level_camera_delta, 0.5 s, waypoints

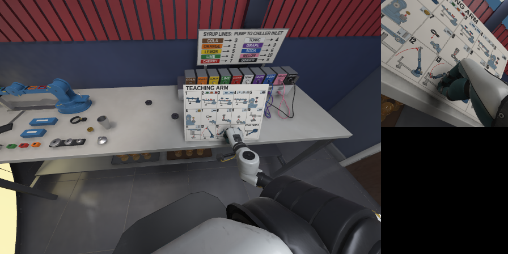R 198 558 409, -4 82 57, -6 -57 82, 0, tips 15 40 124, 21 50 126, 4 50 125, -12 51 122, -28 53 109. Base. Head -25 48. Camera 600, 1 76 65, 100 -1 0

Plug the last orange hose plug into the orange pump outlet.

R497499543500500500500t501504499i500498499m500499500r500501500l500500500 B500500500
